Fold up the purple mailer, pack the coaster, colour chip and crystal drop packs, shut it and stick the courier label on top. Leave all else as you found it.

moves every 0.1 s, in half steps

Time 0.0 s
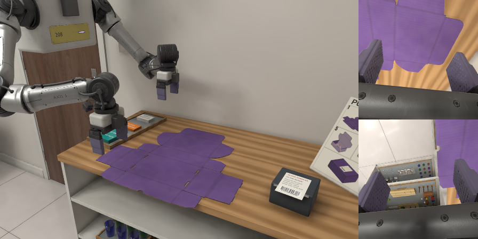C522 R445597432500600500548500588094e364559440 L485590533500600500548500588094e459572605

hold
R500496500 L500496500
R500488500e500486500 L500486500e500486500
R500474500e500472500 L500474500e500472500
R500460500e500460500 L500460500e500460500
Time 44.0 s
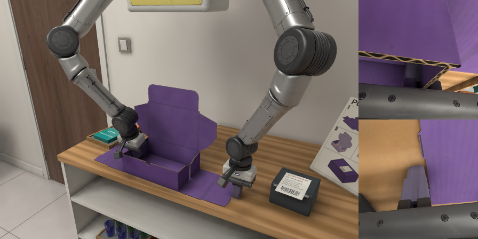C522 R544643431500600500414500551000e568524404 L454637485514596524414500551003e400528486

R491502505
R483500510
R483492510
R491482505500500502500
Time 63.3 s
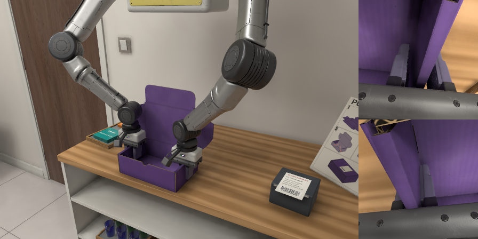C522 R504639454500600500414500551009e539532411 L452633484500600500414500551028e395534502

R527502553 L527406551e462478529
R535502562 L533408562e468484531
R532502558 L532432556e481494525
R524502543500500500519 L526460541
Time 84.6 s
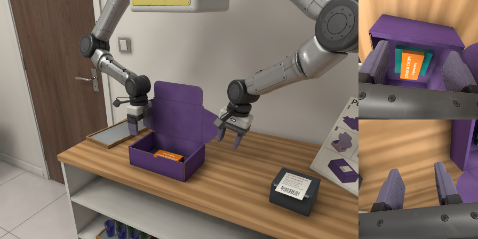C522 R536603447482598510415479549046e582508388 L455614498500600500550500586078e405540552

L374500569500504500500e432428578
L379504575e442426576
L392508581500502500500e456428575
L439512603500504500500
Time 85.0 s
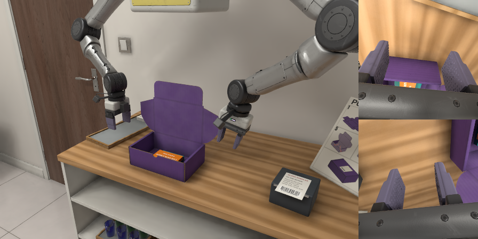C522 R536603447482598510415479549046e582508388 L431615514500600500552500585078e393525568

L490512624500504500500
L531512637502504500500
L540512636500504500500
L544512633500504500500
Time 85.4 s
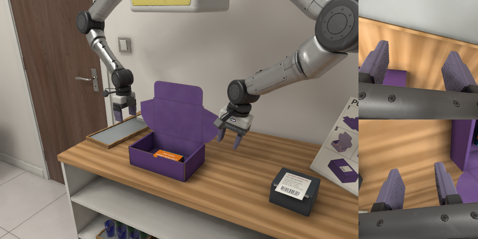C522 R536603446482598510415479549046e582508388 L436617542500600500555500584078e394517584

L544510635
L544510635500502500500
L544512635500504500500
L546514633
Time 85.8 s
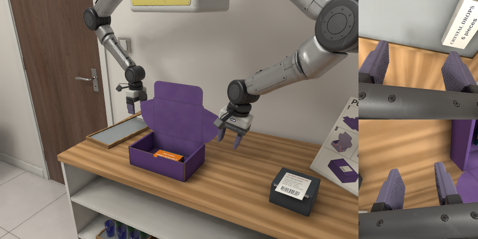C522 R536603447482598510415479549046e582508388 L446620570500600500557500582078e399512596

L541520626500504500500e536492546
L530532587
L516542544
L503532510
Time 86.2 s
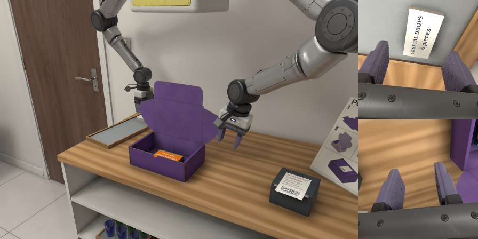C522 R536603446482598510415479549046e582508388 L451626586500600500558500582078e406513602

hold
hold
hold
hold
hold
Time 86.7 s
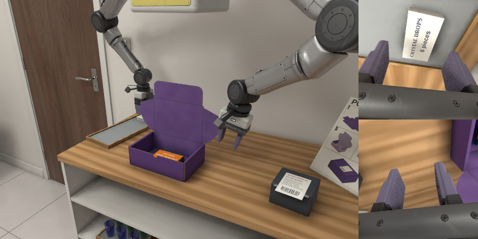C522 R536603446482598510415479549046e582508388 L451627586500600500558500582078e407514601

L498522500
L496542503500502500500
L496552503
L497550504500502500469
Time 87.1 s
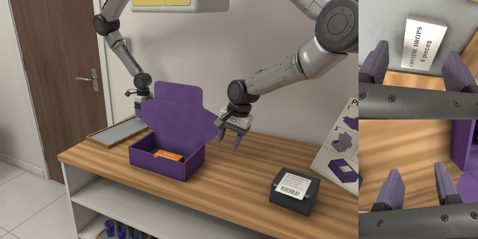C522 R536603446482598510415479549046e582508388 L450634586500600500558500581078e409518600

L497538504
L498522502
L498508502
hold
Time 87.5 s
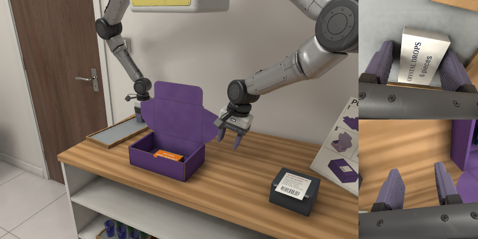C522 R536603447482598510415479549046e582508388 L450639587500600500559500581064e411522598

hold
hold
hold
L500482500
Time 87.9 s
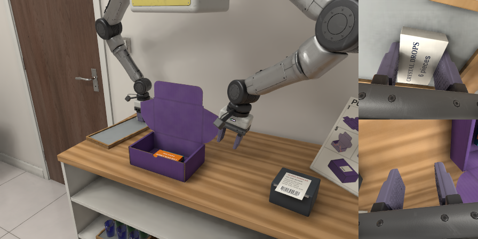C522 R536603447482598510415479549046e582508388 L450639587500600500559500581049e411522598

L499460494
L488436467
L475428433
L464444398
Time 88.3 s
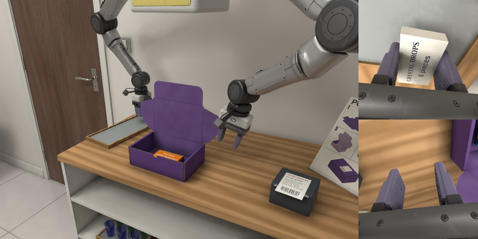C522 R536603447482598510415479549046e582508388 L447628580500600500559500581049e405515599

L460468380500498500500
L456482369
L454484367500496500500
L454484369e475516447
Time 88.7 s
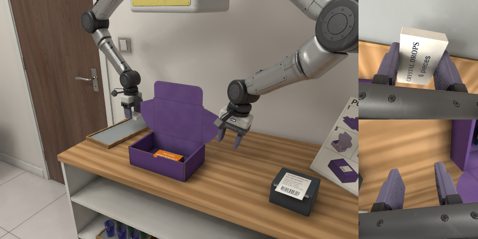C522 R536603446482598510415479549046e582508388 L439623555500600500558500582049e397515590

L456482369500496500500e478518444
L456482371
L457484373500496500500
L460486384
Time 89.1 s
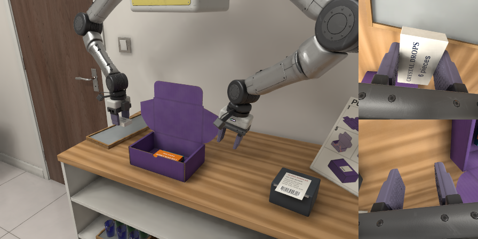C522 R536603447482598510415479549046e582508388 L429619528500600500556500583049e392519577

L467486406500498500500
L481492446
hold
hold
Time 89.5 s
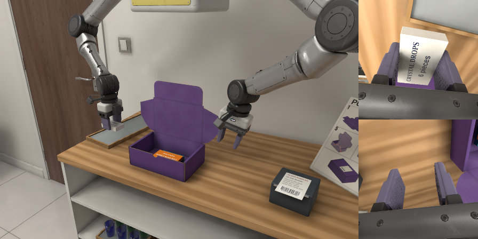C522 R536603446482598510415479549046e582508388 L425617515500600501555500584049e390521569

L500500502
L504498497498498500500
L530498484
L562498465500498500500
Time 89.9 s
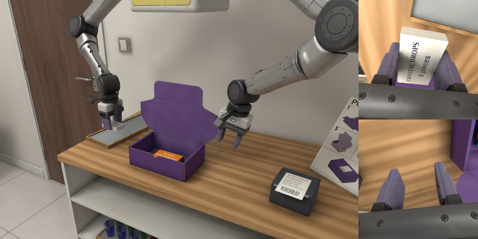C522 R536603447482598510415479549046e582508388 L427617514500600500554500584049e390522568

L590498448500496500500e535554457
L601496440500496500500e543562448
L607494441500496500500e549564441
L609494439500496500500e554562434
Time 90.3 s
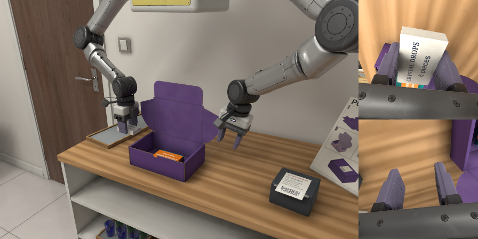C522 R536603447482598510415479549046e582508388 L447616502500600500552500585049e399534558

L609494439500496500500e561558431
L609496439500496500500
L607496439
L605502440
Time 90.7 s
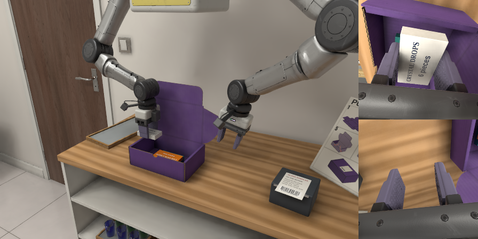C522 R536603447482598510415479549046e582508388 L469616490500600500550500587049e412545543

L590530450
L568560465
L536574483
L512568496
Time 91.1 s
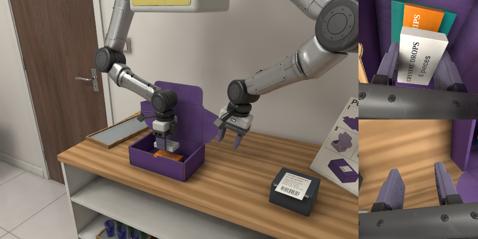C522 R537603446482598510415479549046e582508388 L484626482500600500550500587049e426551532

L500552502e522508501
L498534502500500498517e515506504
L500516500
hold
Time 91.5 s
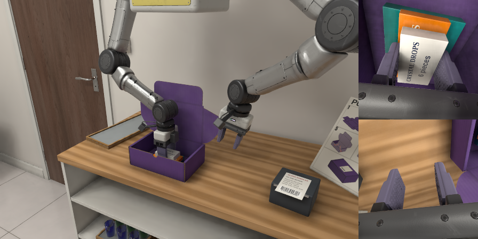C522 R536603447482598510415479549046e582508388 L484634482500600500550500587049e430553532

hold
hold
hold
hold
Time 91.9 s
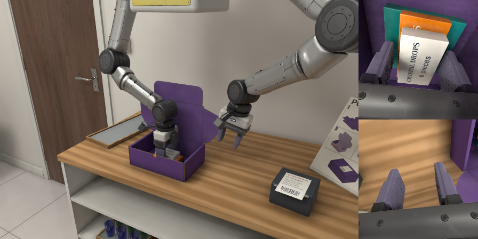C522 R536603447482598510415479549046e582508388 L484634482500600500550500587066e430553532

hold
R494492503502498500500 L500472500500500500479
R491484507504492499500 L498440502498500498500
R492478517514476500500 L483414508495500493500
